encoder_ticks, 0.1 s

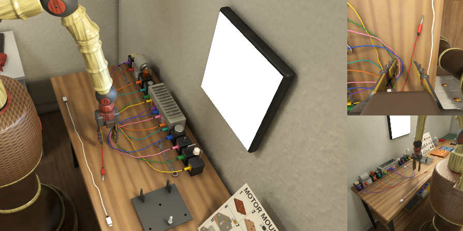R joints 19 26 40 102 3 12 69, 458 -142 88, 1 1 -100, -100 1 -1, 46. Torso joints 398. Base. Camera 199 -1050 1290, 37 57 -73, 90 -42 12
2262,2341,2505,3209,2081,2180,2833,46,398,0,0,2048

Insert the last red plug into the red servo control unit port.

2348,2343,2509,3214,2053,2172,2874,46,398,0,0,2048
